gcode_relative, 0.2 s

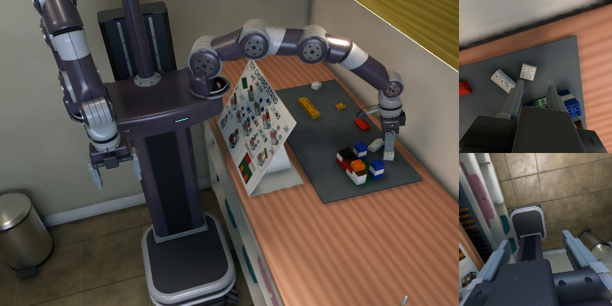R 322 -134 224, 0 0 -100, 0 -100 0, 94. L 302 724 87, 8 13 -99, 89 -45 1, 43. Base. Camera 1152 -14 975, -73 17 -66, 27 96 -6

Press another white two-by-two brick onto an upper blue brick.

T1 G91 G1 X-0.2 Y0.3 Z0.1
T2 G91 G1 X-5.2 Y14.9 Z-19.0 A0.8 B-0.4 C-3.3 S43.3
